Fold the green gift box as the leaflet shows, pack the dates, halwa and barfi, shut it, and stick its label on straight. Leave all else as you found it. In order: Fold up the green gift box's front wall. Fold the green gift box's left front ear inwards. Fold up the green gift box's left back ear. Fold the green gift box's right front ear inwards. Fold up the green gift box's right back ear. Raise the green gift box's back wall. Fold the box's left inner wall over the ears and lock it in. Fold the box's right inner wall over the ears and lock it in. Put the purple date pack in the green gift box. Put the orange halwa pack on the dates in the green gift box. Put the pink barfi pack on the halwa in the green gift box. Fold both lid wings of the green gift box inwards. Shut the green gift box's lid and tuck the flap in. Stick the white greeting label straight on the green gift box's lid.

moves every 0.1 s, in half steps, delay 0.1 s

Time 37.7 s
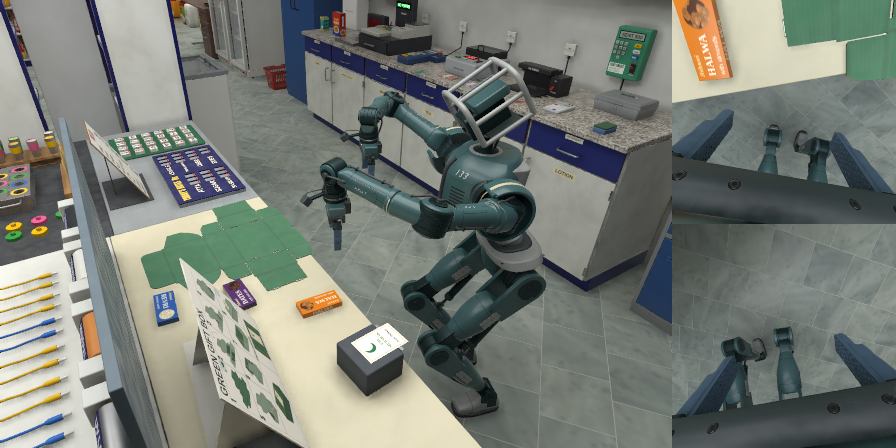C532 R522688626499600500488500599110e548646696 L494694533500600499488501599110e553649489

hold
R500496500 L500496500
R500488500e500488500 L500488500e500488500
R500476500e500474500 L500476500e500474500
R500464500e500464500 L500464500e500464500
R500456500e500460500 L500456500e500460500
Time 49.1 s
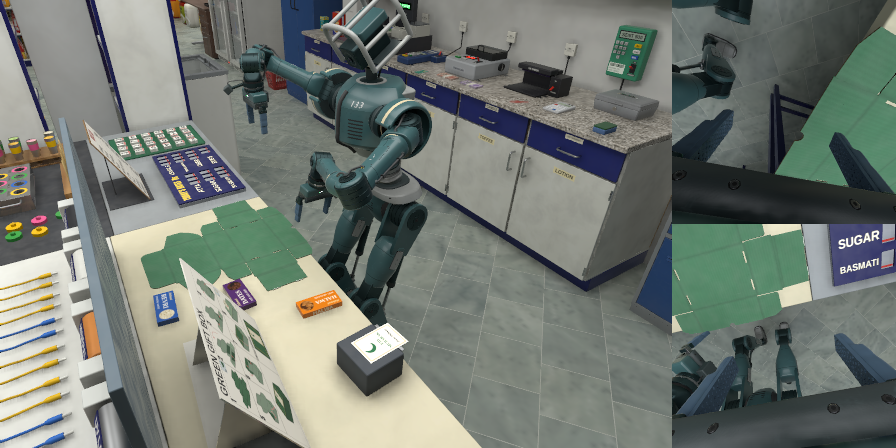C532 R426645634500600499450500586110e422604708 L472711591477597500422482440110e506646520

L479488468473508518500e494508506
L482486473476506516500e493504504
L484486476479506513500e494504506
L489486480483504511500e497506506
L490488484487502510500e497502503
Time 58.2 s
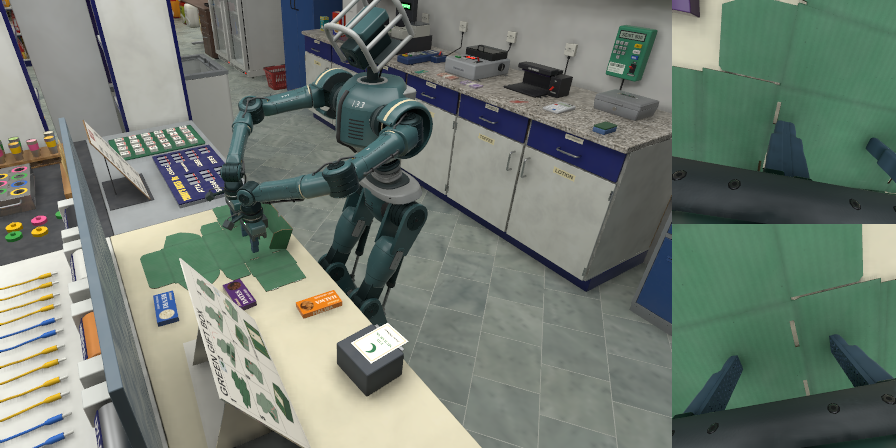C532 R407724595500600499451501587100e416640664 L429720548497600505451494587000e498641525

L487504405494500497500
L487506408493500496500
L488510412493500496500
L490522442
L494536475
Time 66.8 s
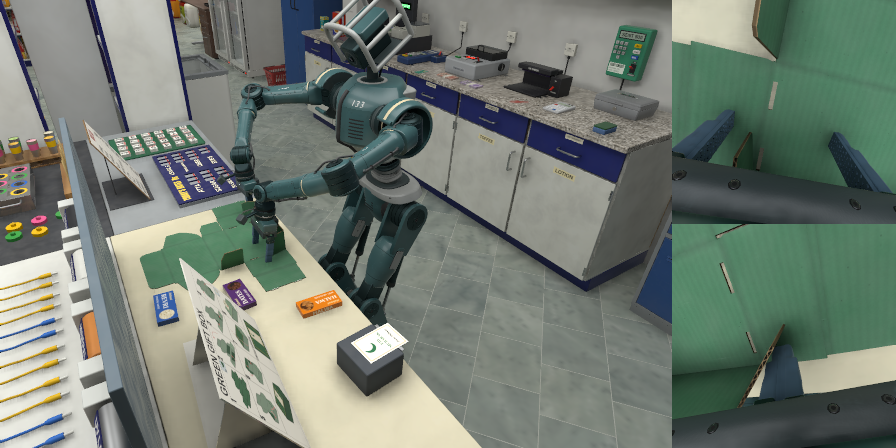C532 R414720613510599486453517587000e414637689 L433725559486599492452501588107e497640525

R504504442504498490500
R518502445506498489500
R528502452506498489500
R537504460506498489500
R542504472
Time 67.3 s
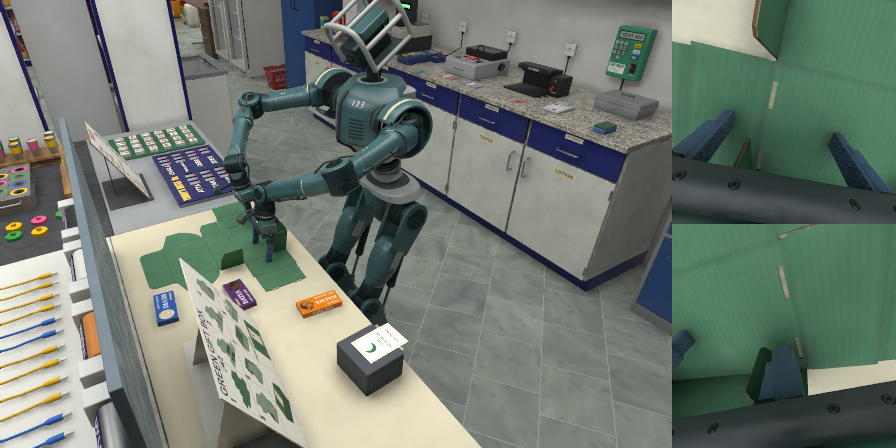C532 R420720599520598492453517586000e414641674 L433725559486599492452501588107e497640525

R542502483
R525502491501500499500e500492489
R500502494501500501500
R460498486500502511500
R425494479500502523500
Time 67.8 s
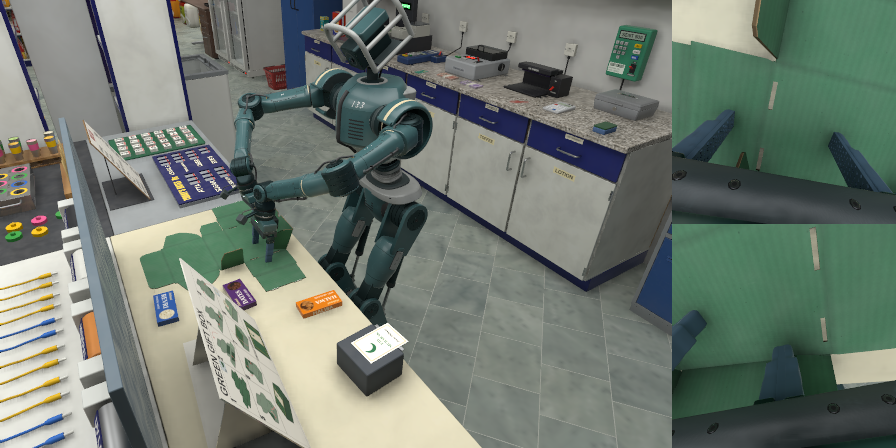C532 R423720596516598492453515587000e414639670 L433725559486599492452501588107e497640525

R411494485503502523500
R409498500503502517500
R410500517504502510500
R410500531506500506500
R410502537506500503500
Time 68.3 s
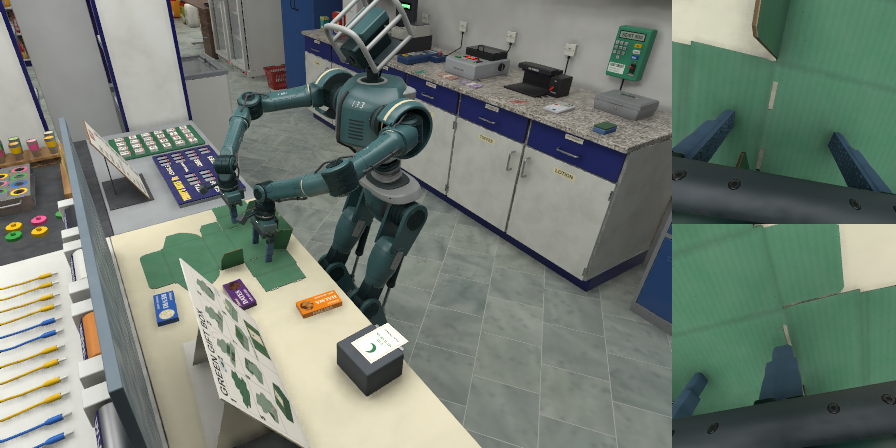C532 R399718598502600496452505588000e414637669 L433725559486599492452501588107e497640525

R410504537506500503500
R412506537506500503500
R421510531506500503500
R446524520
R476536507
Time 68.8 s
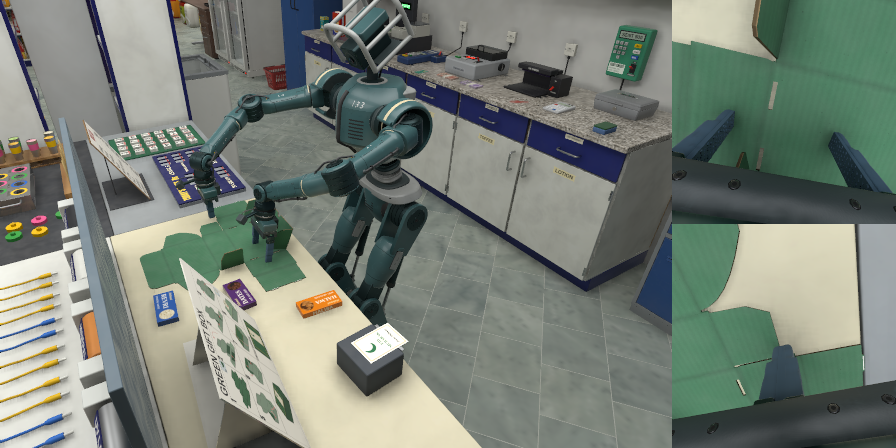C532 R378720607500600500452500588000e415641667 L433725559486599492452501588107e497640525

R493536501
R496526499
R497516497
hold
hold
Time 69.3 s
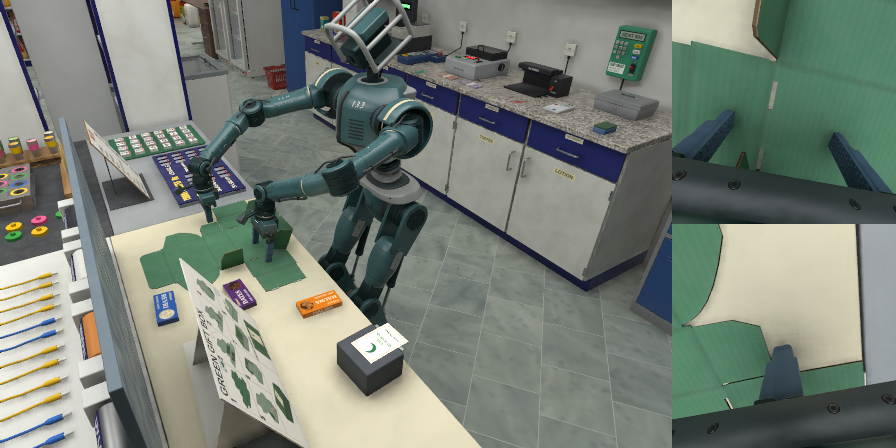C532 R378725607500600500452500588000e416643666 L433725559486599491452501588107e497640525

R499508484500498500500
R499508473
R497502475
R499496484
R501486487
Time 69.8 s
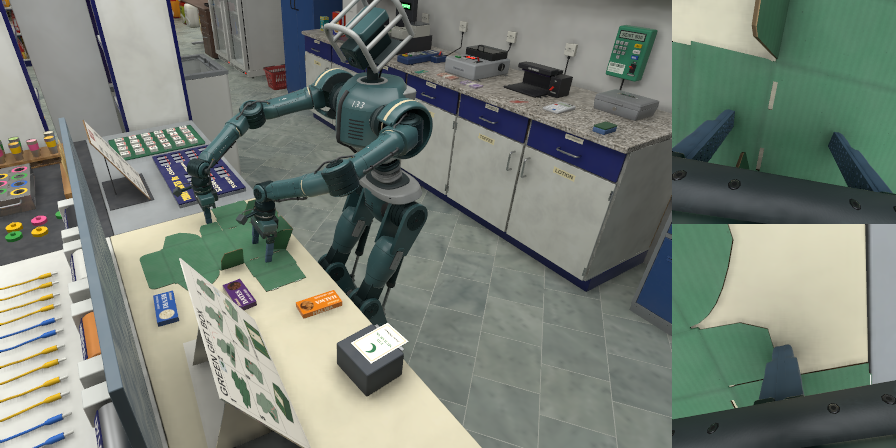C532 R377724605499600501452499588000e416644663 L433725559486599491451501587107e497640525

R503476489
R504472484
R506472480
R508470477
R508476480
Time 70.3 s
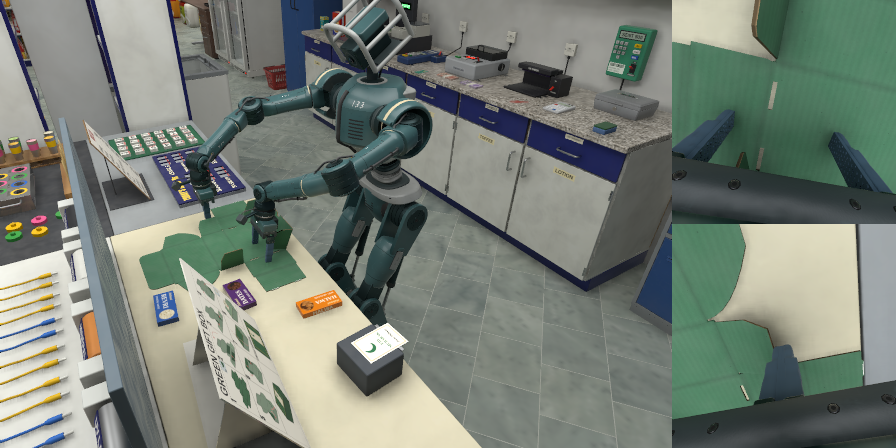C532 R378716603499600501452499588000e416639663 L433725559486599491451501587107e497640525

R497498500
R484522521
R484546524
R493556510
R503540492
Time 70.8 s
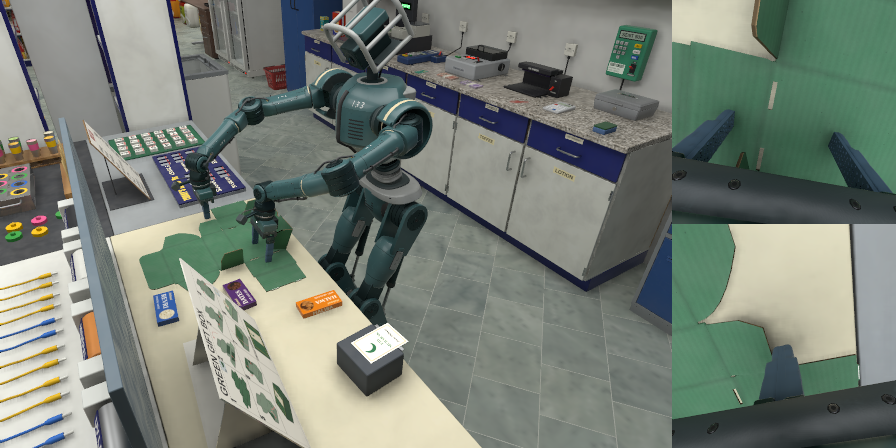C532 R376723606500600500451500587000e416643665 L433725559486599491451501587107e497640525

R506514483
R503492486499500499500
R503478489493498496500
R506468483486498492500
R507466479480500489510
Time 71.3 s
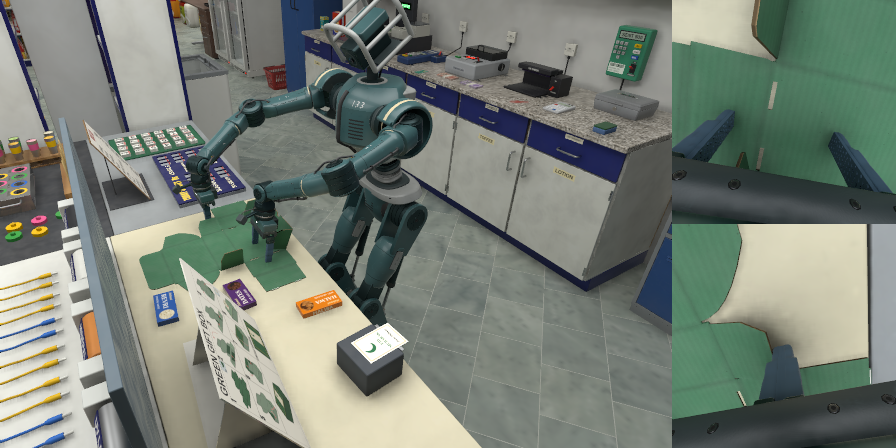C532 R378720603503600495451506587000e416642666 L433725559486599491451501587107e497640525

R510468476480502489509e493486521
R513472470480500489521e494488511
R515480465489500492500
R517488463497500497528
R517498463
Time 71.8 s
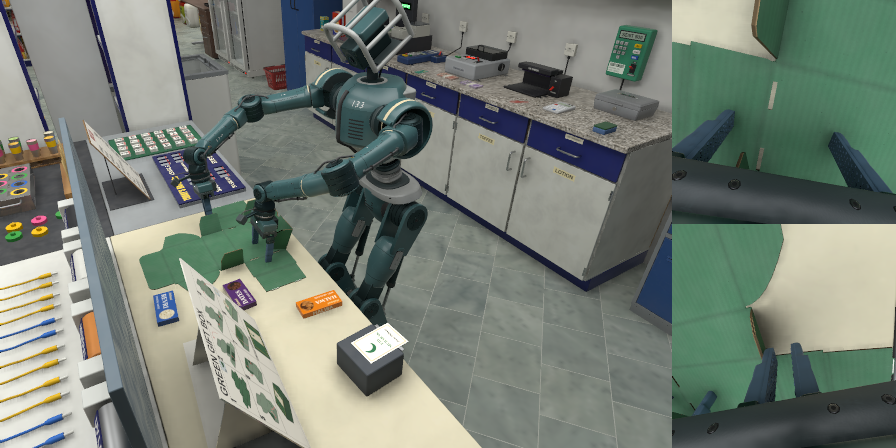C532 R382712595510598482452521585027e415640667 L433725559486599491451501587107e497640525

R514506466506500503524
R511512472517500508500
R508516475525500514517
R507524479523500514500
R504528484514500508511
